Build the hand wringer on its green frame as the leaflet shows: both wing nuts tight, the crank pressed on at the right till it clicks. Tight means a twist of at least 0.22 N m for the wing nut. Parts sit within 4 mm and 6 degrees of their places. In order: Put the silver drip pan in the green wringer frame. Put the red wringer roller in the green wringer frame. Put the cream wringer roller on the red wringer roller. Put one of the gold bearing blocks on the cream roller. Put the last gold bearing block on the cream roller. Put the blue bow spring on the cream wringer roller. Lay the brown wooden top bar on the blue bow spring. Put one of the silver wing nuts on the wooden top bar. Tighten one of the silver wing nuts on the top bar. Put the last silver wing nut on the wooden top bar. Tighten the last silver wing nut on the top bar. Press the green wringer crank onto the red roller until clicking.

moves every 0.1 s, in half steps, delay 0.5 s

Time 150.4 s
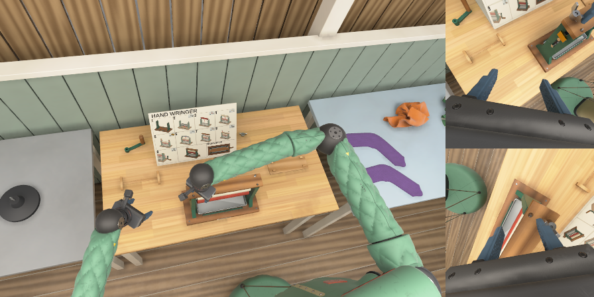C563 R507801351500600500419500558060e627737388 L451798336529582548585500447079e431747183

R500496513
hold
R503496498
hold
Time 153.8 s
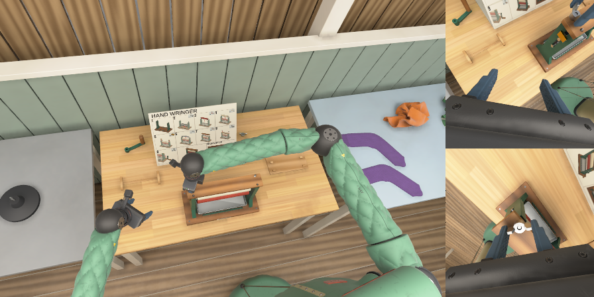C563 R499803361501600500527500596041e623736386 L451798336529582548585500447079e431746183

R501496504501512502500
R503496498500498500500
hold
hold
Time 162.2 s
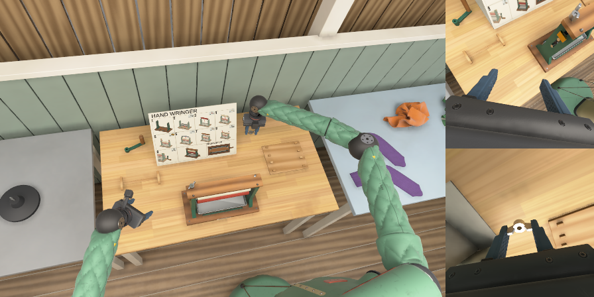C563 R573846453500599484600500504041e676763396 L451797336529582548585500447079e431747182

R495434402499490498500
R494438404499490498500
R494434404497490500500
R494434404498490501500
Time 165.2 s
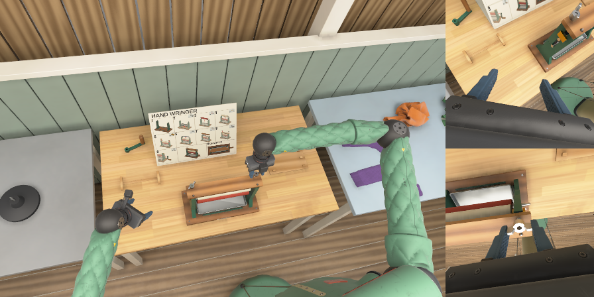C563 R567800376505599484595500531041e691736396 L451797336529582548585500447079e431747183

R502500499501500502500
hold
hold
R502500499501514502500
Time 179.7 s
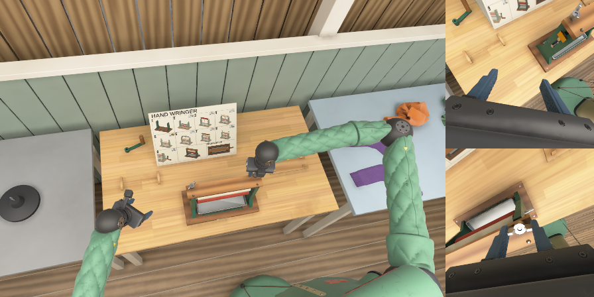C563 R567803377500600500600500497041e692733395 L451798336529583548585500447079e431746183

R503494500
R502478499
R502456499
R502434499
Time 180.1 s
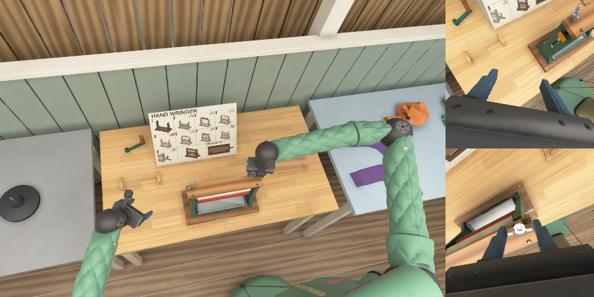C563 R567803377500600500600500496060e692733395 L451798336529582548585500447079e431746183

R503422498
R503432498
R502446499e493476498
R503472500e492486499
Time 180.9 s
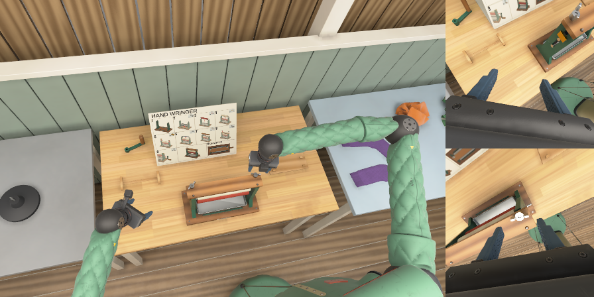C563 R567788377500600500600500495062e693725394 L451797336529582548585500447079e431746183

B500502500
B501507499
B502513499
B503518498
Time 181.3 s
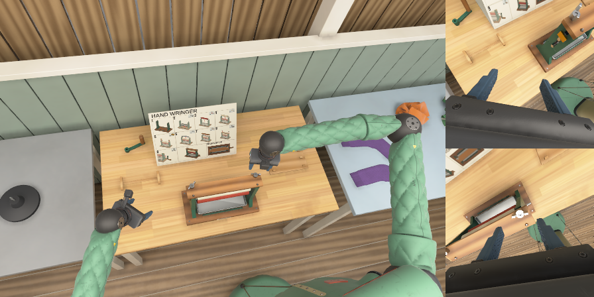C563 R567784377500600500600500495062e693722394 L451798336529583548585500447079e431746183

B504523498
B505529497
B506534497
B507538497
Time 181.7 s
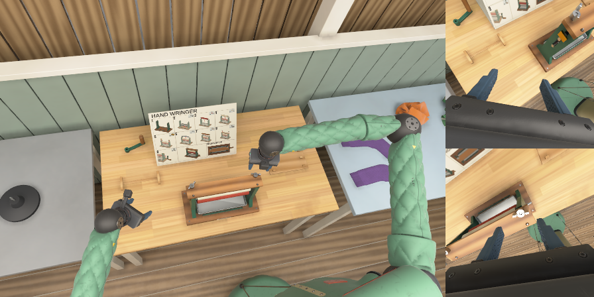C563 R566784377500600500600500495062e691722393 L450797336529583548585501447079e430746183

B507541497
B508544496
B508547495
B508549495
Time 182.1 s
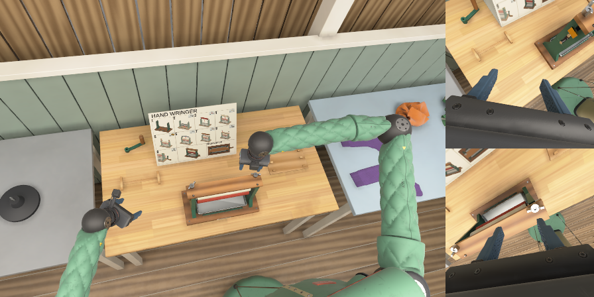C563 R556784376500600500600500494062e682722392 L439798336530583548585500447079e420746183

B509552495
B509552496
B509551496
B509551495
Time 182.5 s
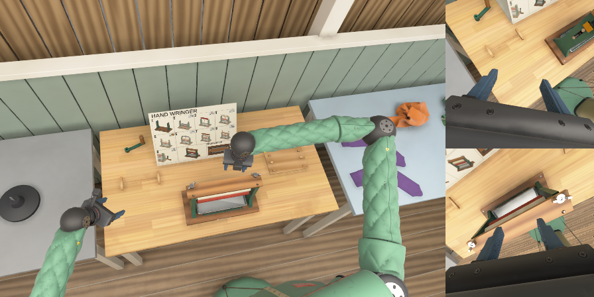C563 R539784375500600500600500493062e667722390 L422798336530582548584500446079e402746183

B508550495
B508549496
B508547496
B508544496
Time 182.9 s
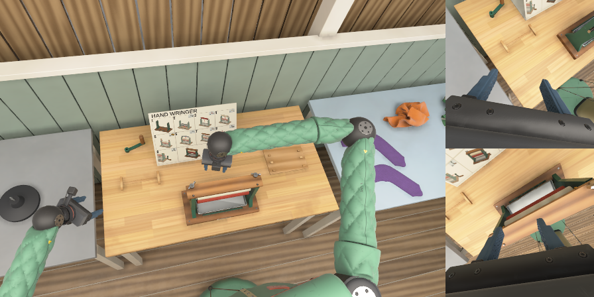C563 R519784373500600500600500492062e647722386 L401798336531582547583500445079e380746184

B507540496
B506538497
B505533497
B505528497
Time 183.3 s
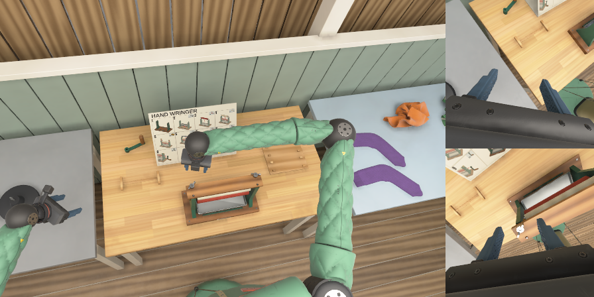C563 R500784372500600500600500490062e628722384 L382797337532583547582500443079e357746185

B504523498
B503518499
B502512499
B501507499
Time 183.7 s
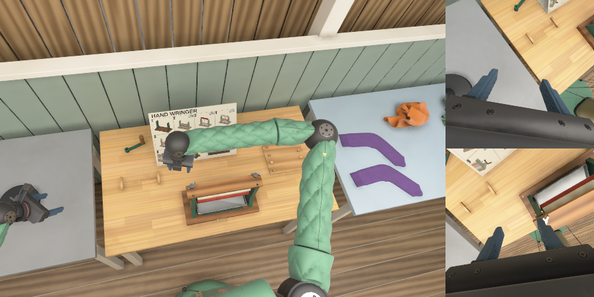C563 R484784372500600500599500489062e613722382 L366798338532583546582500443079e339746186

hold
hold
hold
hold
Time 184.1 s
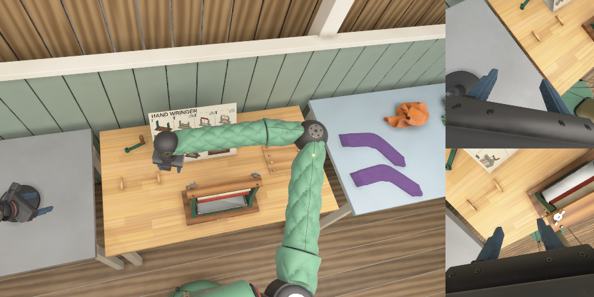C563 R476784371500600500599500489062e603722380 L357798338533582546582500442079e328746187

hold
R487510510500496500488
R474522525500490500500
R458536540500486500500
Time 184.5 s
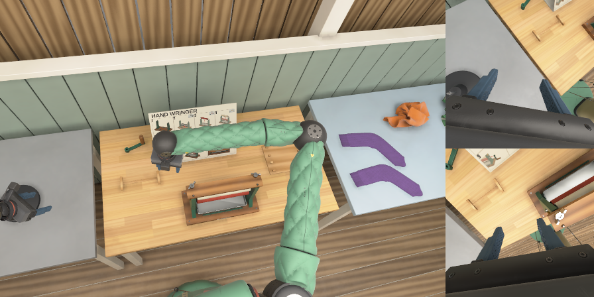C563 R475784371500600500599500489062e602722380 L357797338532583546581501442079e327746187

R444546551501482502500
R437554556501480502500
R434552559501478502500
R434554559500478500500
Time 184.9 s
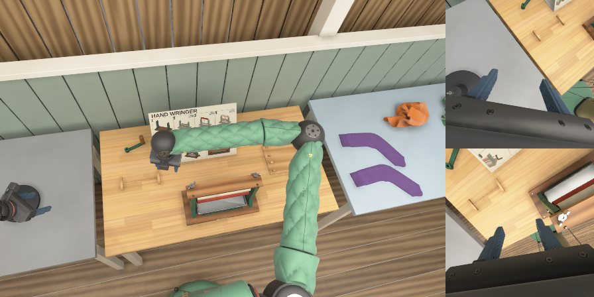C563 R473786373500600500600500491050e600723381 L356797338532582546582500442079e327746187

R434554559503478500500
R432556560503478500500
R434552559501478502500
R434554559501478502500
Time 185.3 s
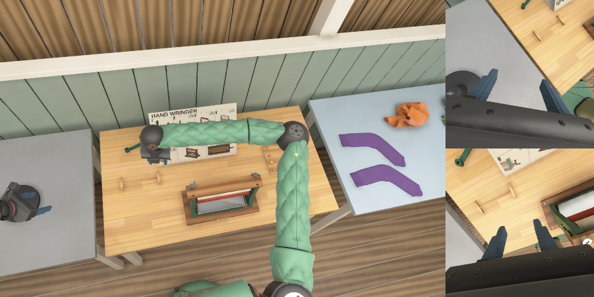C563 R461797385500600499600500504050e589730383 L356798338533583546581500442079e327746187

R434554561501478502500
R432554560501480502500
R432554560502480503500
R432556560504478502500
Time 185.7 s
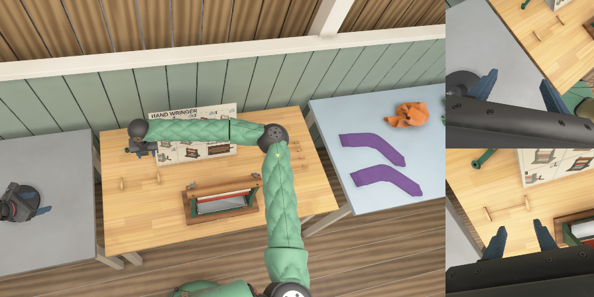C563 R446809398501600499598499520050e573738384 L356798338532583546581500442079e327746187

R435554560503478500500
R436552557501478502500
R442546552501480502500
R460540536503486500500
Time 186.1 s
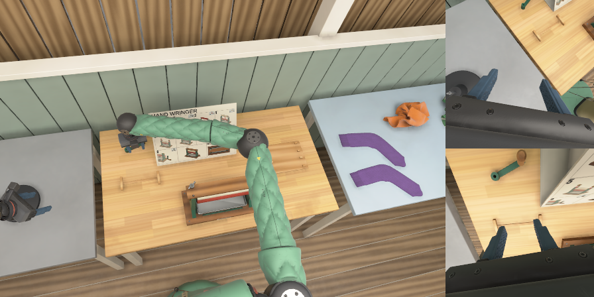C563 R431821411501600499594500535050e556746383 L356798338532583546581500442079e327746187

R479532519
R495516506
R501502502
R502496499501498502500
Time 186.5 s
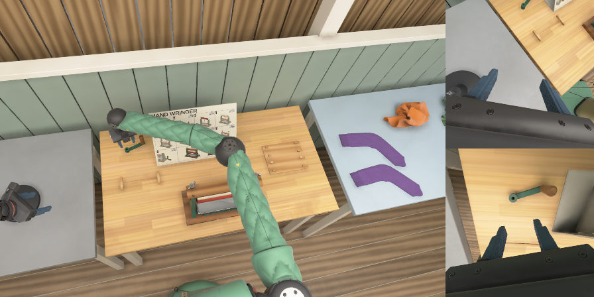C563 R417833424501600499587500550050e536755378 L356798338532583546581500442079e327746186

hold
R502496499
hold
hold
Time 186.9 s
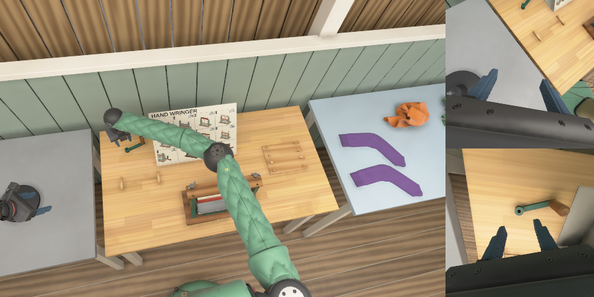C563 R413839428501600500585500553050e526760374 L357798338533583546581500442079e327746187

R503514498
R503534498501502502500
R502550499
R502556499
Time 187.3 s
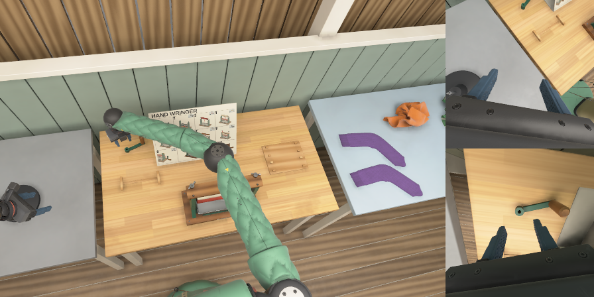C563 R412839428500600500584500554050e526760374 L356798338532582546581500442079e327746186

R503554498
R504546499
R504536499
R503528498
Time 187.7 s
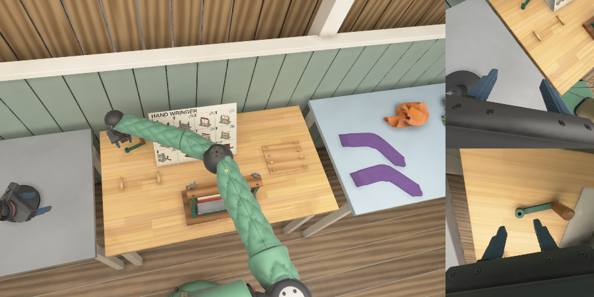C563 R412845428500600500584500554050e525762374 L357797338532582546581500442079e327746186

R503522498
R502520496
R502510496
hold
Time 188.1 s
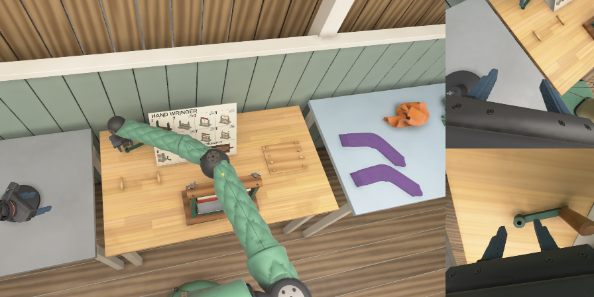C563 R412856429500600500585500553050e523769371 L356798338533583546581500442079e327746187

hold
R503498498500500500460
R503498498498500501460
R503498498498500501460
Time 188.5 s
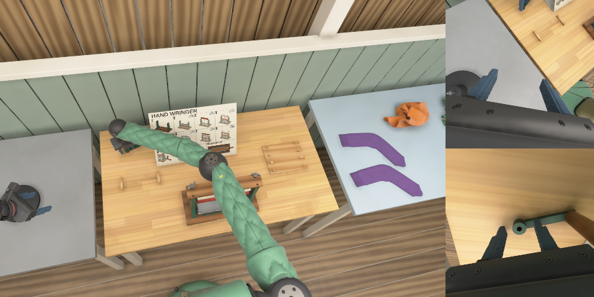C563 R412861428500600500585500553050e521772370 L357797338532582546581500442079e327746186

hold
R503500498500500500481
hold
hold
hold
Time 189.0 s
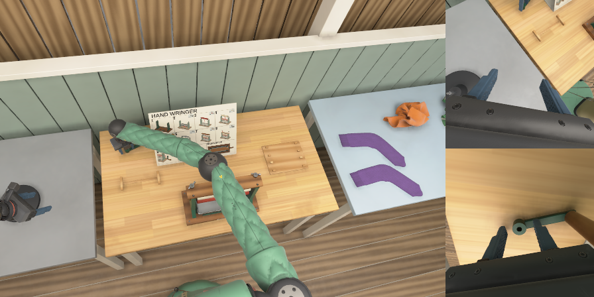C563 R412861428500600500584500554037e521773370 L357798338533582546581500442079e327746187

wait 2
R503478498
R504454492500502503500
R508434474499502506500
R512428450499502508500
R518434428497502512500
R520442411495504516500e568480526
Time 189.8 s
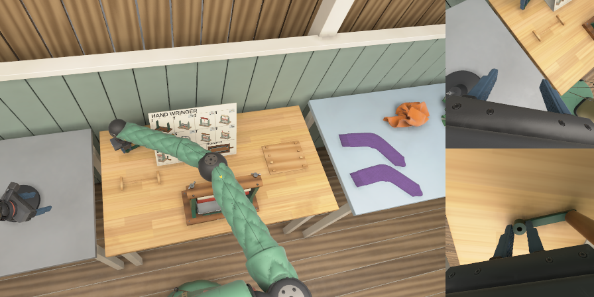C563 R412861428500600500584500554023e521773370 L356798338533582546581500442079e327746187

R519448404493504518500
R521448403493504518500
R529452404492504519500
R540450408493504521500
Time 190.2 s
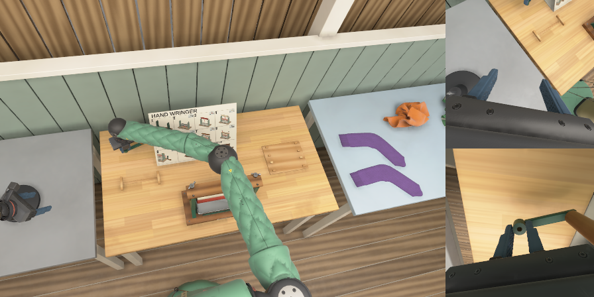C563 R413849421495600500585504552023e530766375 L357797338533582546581500442079e327746186

R558454422492504522500
R576458438491504525500
R592468462491504525500
R602476482492504522500
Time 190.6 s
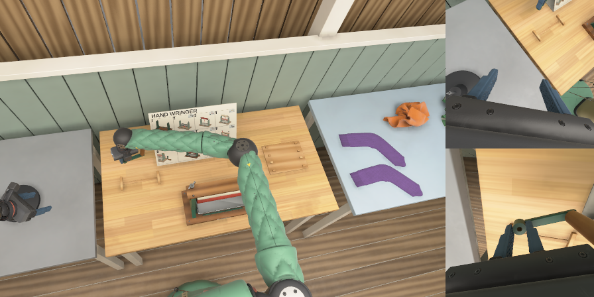C563 R418838401482598497585517549023e549761381 L356797338533582546581500442079e327746186

R602486502492504519500
R607492514492504519500e625528479
R604494520492502519500e619524474
R604494523493502518500
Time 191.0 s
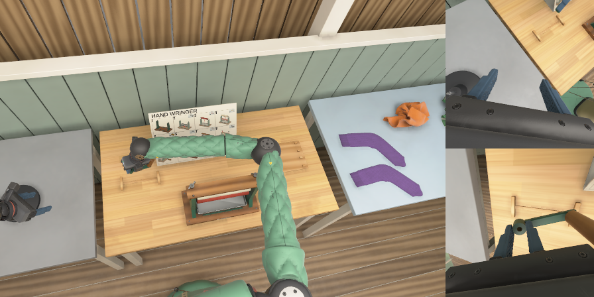C563 R431829386465594493582534545023e572761383 L357797338533582546581500442079e327746187

R606496522493504518500
R603496522493504518500
R606496522493502518500
R606494522493502518500
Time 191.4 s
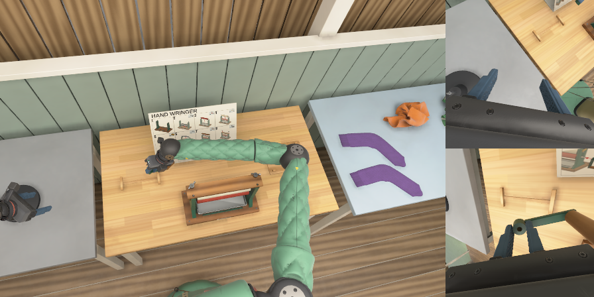C563 R453827387451587489578548540023e601766380 L357797338532582546581500442079e327746187

R607494524492504516500e592516446
R604496523492502516500e587512446
R601494523493502518500
R603496522493502518500
